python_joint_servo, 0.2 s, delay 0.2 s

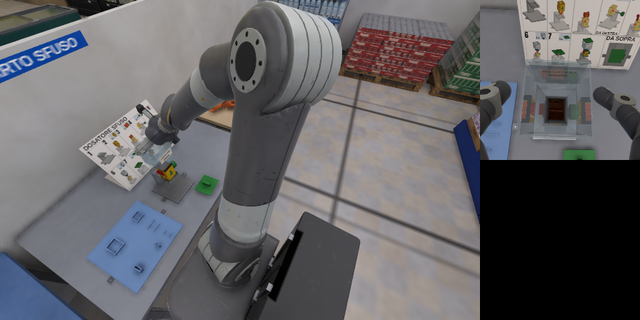R joints 110 17 83 133 43 13 6, 551 -183 359, 69 6 -72, 8 -100 0, 94, tips 0 -68 177, 30 119 162, 0 49 178, -30 119 162. Torso joints 851. Camera -21 93 908, 32 -53 -79, -85 -52 0
arm.servo_j([1.925, 0.298, 1.452, 2.328, 0.743, 0.232, 0.110])
arm.gripper.move(0.094)
arm.move_thumb(0.000, -0.068, 0.177)
arm.move_index(0.030, 0.119, 0.162)
arm.move_middle(0.000, 0.049, 0.178)
arm.move_ring(-0.030, 0.119, 0.162)
torso.move(0.851)

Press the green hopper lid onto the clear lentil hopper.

arm.servo_j([1.980, 0.008, 1.359, 2.320, 1.064, 0.579, -0.304])
arm.gripper.move(0.100)
arm.move_thumb(0.000, -0.064, 0.176)
arm.move_index(0.030, 0.125, 0.157)
arm.move_middle(0.000, 0.061, 0.178)
arm.move_ring(-0.030, 0.125, 0.157)
